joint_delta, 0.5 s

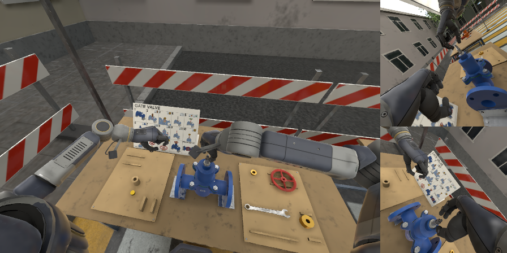R joints 28 84 -85 115 54 -78 61, 427 -1 1066, 0 0 -100, 89 46 0, 25, tips 15 26 124, 24 66 125, 6 66 126, -9 41 66, -22 39 59. L joints 75 60 -88 87 120 -60 -74, 479 202 998, 17 -42 -89, -33 83 -45, 13, tips 18 -27 107, 17 -67 107, 6 -43 74, -10 -40 66, -22 -39 59. Torso joints 649. Base. Camera 114 15 1513, 70 12 -70, 17 -99 0

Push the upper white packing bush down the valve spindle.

R492467448496435506552496t501503500i500499500m500499500r500500501l501500500 L500498499498499500497501t500500500i500500500m500500500r500500500l500500500 T502 B500500500
